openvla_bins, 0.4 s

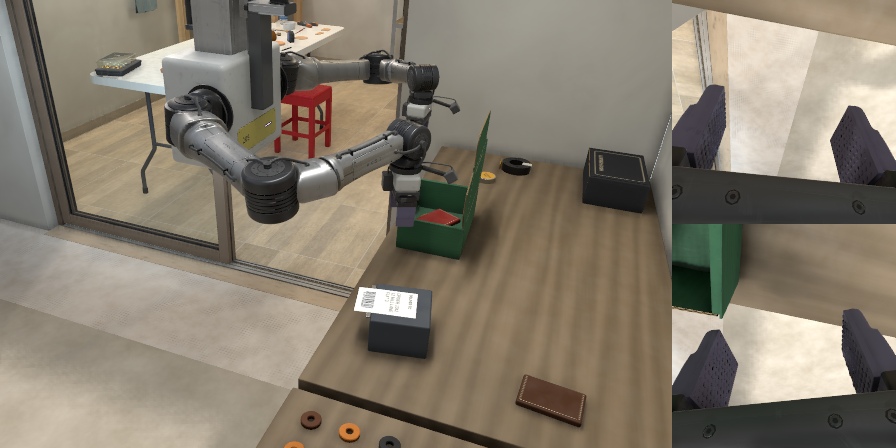R 147 -29 1300, -2 87 49, 6 49 -87, 82. L 240 -262 1715, -3 87 50, -37 45 -81, 82. Base. Camera 739, 3 -87 -49

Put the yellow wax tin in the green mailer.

128 128 128 128 128 128 221 203 134 128 128 128 128 222 128 128 128
